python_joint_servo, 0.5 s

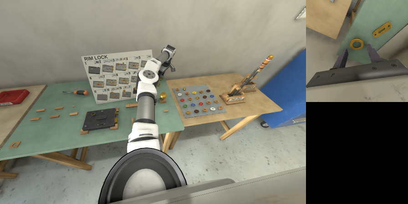R joints 2 95 103 36 91 84 97, 946 -201 31, 19 17 -97, -70 71 -1, 58. Torso joints 610. Base. Head -10 50. Camera 246 -13 548, 63 -11 -77, -17 -99 0
arm.servo_j([0.040, 1.652, 1.793, 0.626, 1.595, 1.466, 1.691])
arm.gripper.move(0.058)
torso.move(0.610)
base.move(0.000, 0.000, 0.000)
head.move(-0.173, 0.871)

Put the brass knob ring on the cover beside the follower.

arm.servo_j([0.037, 1.631, 1.800, 0.632, 1.603, 1.443, 1.683])
head.move(-0.174, 0.871)
